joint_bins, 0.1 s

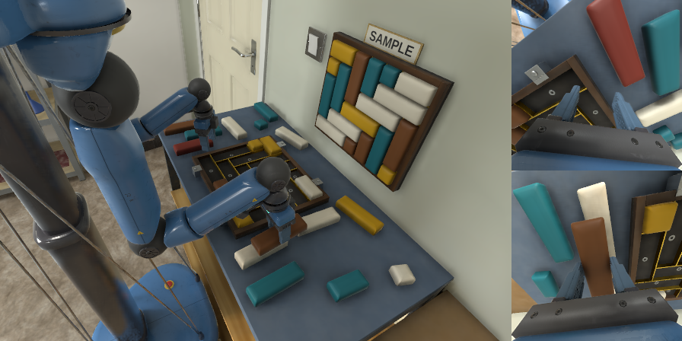R joints 14 -5 129 2 -114 -15, 397 -285 96, 16 -1 -99, -4 100 -2, 48. L joints -2 -9 128 -1 -114 -38, 375 207 71, 8 1 -100, 64 77 6, 61. Torso joints 845. Base. Camera 99 -677 741, 36 66 -66, 89 -45 4

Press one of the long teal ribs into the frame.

118 130 126 128 128 139 102 140 131 126 128 127 131 164 128 128 128 128
